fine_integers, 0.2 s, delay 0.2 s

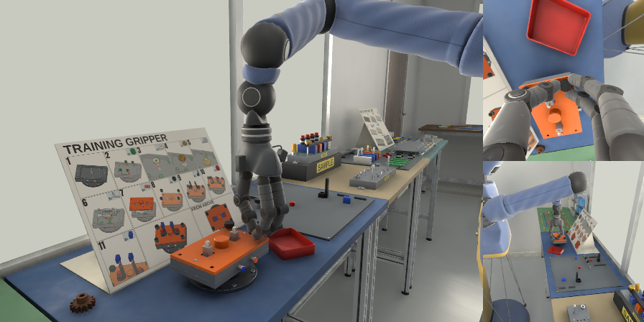R 546 107 80, -3 2 -100, -96 28 3, 10, tips 0 -16 176, 15 17 178, -15 15 177. Base. Camera 185 646 342, 59 -79 -19, -80 -60 -1
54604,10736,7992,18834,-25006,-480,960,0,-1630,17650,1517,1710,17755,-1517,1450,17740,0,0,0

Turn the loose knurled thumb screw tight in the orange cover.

54356,10376,7983,7879,-30368,-666,0,0,-167,17041,1517,657,17358,-1517,591,17349,-3,2,5
